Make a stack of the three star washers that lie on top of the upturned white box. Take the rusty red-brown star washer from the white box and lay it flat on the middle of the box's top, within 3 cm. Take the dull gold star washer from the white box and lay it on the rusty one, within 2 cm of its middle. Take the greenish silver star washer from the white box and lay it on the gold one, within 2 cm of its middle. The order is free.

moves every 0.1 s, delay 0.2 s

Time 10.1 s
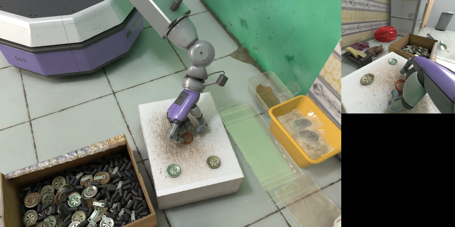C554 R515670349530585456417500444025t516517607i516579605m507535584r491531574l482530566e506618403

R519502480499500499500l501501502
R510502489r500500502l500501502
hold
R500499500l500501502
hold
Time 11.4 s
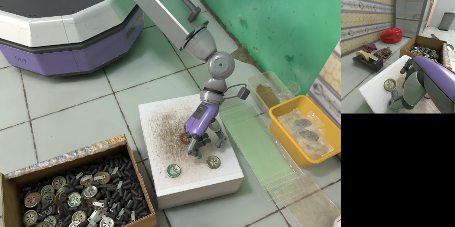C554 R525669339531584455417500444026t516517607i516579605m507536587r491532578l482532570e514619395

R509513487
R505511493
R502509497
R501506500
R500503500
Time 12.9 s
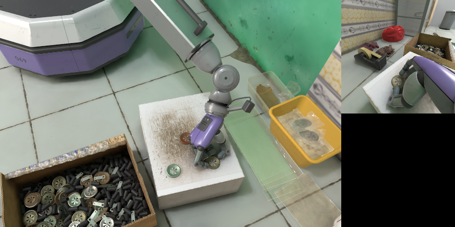C554 R528676334531584455417500444014t518525604i517571605m507536587r491532578l482532570e518625391

Rt500503499m500498496r500499496l501499496
R500499500t500504499i500496499m500498496r500499496l502499496
R500496500m500498496r500499496l502499496
R500493500m500498496r500499496l501499496
R500487500t500502499i500497499m500499496r500499496
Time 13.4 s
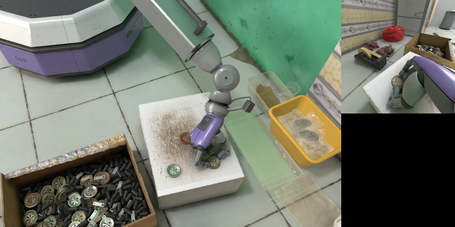C554 R528675334531584455417500444013t517525604i517571605m507534582r492530575l483531566e518625391

R500484500m500499497r500499496l500500498
R500488500m500500498l500501500
R500494500r500500498
hold
hold
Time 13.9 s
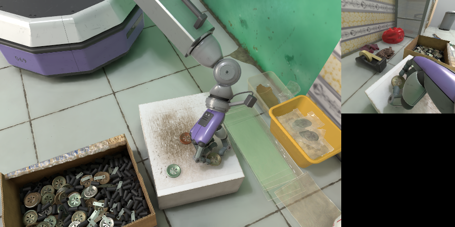C554 R528670334531584455417500444012t517525604i517571605m507533578r492529570l483531562e518621391

R491496509
R482493520
R473494530
R468498534
R470503532
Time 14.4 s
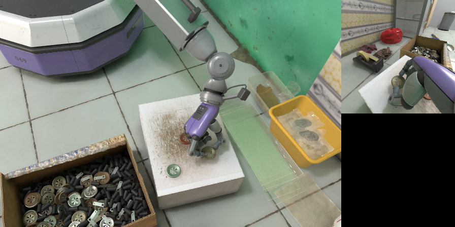C554 R522669341531584455417500444012t517525604i517571605m507533578r492529570l483531562e511619398

R476507526
R485510516
R492511509500500501500
R496510504
R499506502i500498499
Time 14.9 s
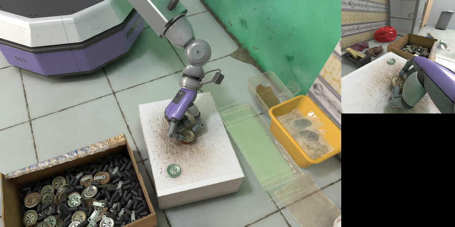C554 R511672353531584455417500444012t517525604i517571605m507533578r492529570l483531562e501621409

R500503500t500501500i500499500r500500499
R500501500t500499500i500501500r500500499l500500499
Rr499500500l500500499
Rt500498500i500502500r500500501l500500501
Rr500500501l500500501
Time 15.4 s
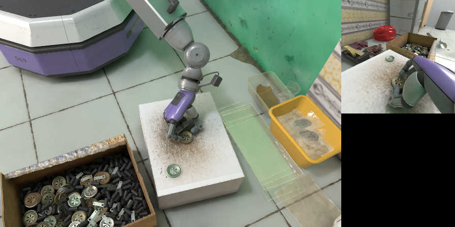C554 R511674353530584455417499444013t517524604i517571605m507533578r492529570l482531562e501623410

Rt500497501i500503500r501500500
Rt500498501i500501500m500501503r500501502l500500502
R498493498t499496502i499504500m500502506r500501503l500500505
R496487494t499496502i499505500m500502507r499501505l500501506
R491485486m500502505l500500504
R487487477m500501503r500501503l500501502
R481490468l500501502
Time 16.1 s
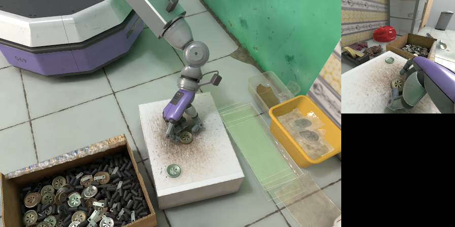C554 R510671352530584455417500444023t517518606i516578605m507535584r492531576l482531567e499620407

R477494462l500501502
R478499464
R483502472m500501501
R491502486l500500501
R496500495
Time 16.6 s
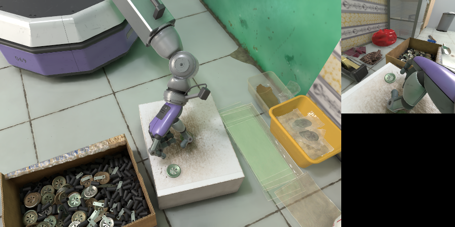C554 R500669335530584455417500444025t517517607i516579605m507536586r492532578l482532570e491618392

hold
hold
R506505493
R510510487
R509513487
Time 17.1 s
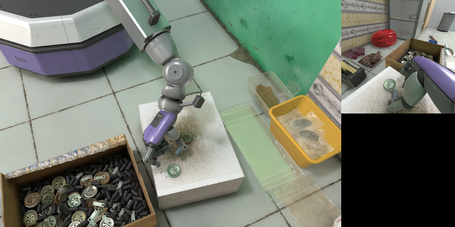C554 R498669332530584455417500444025t517517607i516579605m507537587r492532578l482532570e491619390

R505512492
R502509497
R501506500
hold
R500501500t499499500
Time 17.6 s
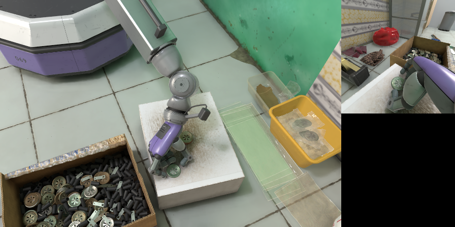C554 R501675328530584455417500444025t517517607i516579605m507537587r492532578l482532570e494624386

Rt499501499i500498500
Rt500504498i501495500
hold
Rt500504498i500495500
Rt500505499i500495500
Rt500505499i500495500
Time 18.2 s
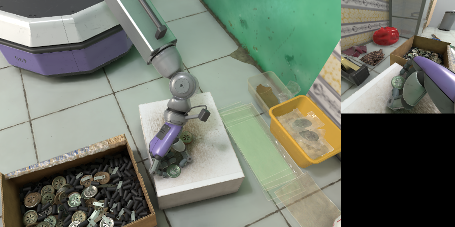C554 R501676328530584455417500444019t517522605i517575605m507537587r492532578l482532570e494625386

Ri501495500
Rt500501500i500499500m500500499
Rt500503499i500497499m500498496r500499496l501500497
Rm500498496l502499496
Rt501504499i501496499m500498496r500499496
R500497500m500498496r500499496l501499496
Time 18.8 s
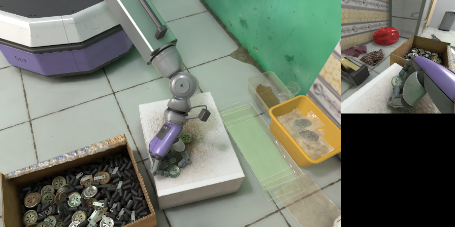C554 R501676328530584455417499444013t517524604i517570605m507535584r492531576l482532569e494625386

R500493500m500498496r500499496l501499496
R500487500t500504499i500496499m500499496r500499496l501500496
R500484500t500503499i500497499m500499496r500499496
R500488500m500500498
R500494500l500500501
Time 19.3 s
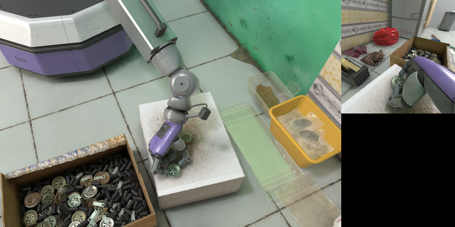C554 R501672328530584455417500444012t518525604i517570605m507533578r492530571l483531562e494621387

Rm500501501r499500499
hold
R501499502
R504495512
R509491524
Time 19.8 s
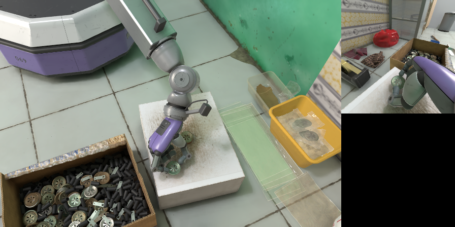C554 R502670328530584455417500444012t518525604i517570605m507533578r492529570l482531562e494620387

R514492538
R516496546
R516502543
R513507534
R509511523t499503499r500501500l501501502
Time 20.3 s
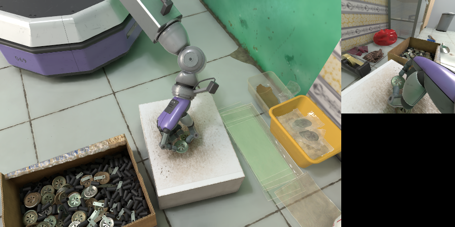C554 R508668346530584454417499444012t518525604i517570605m507534578r492529570l482531562e498618404

R505512514501500499500
R502509506
R501505501t500502499i500498499r500500499
R500503500t500501500i500499500r500500499l500499500
Rt500499500i500501500
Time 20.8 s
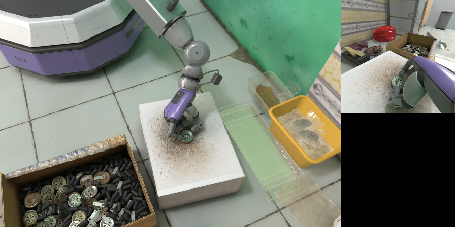C554 R511673353531584455417500444012t517525604i517570605m507534578r492530571l483531563e500621409

hold
Rt500499500i500502500l500501500
Rt500498500
Rt500497501i500504500
hold
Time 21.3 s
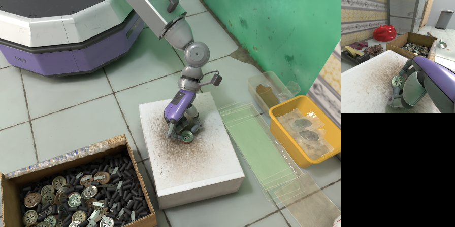C554 R511674353531584455417500444014t517523604i517572605m507534578r492530570l482531562e500622409

R500498500i500502500m500501504r500500503l500500504
R499492500t499497501i499503500m500502506r500500505
R499484501499500500500t499496501i499504500m500502507r500500505
R498475503r500501503l500501502
R497468505499500499500m499501503r499501503l500501504
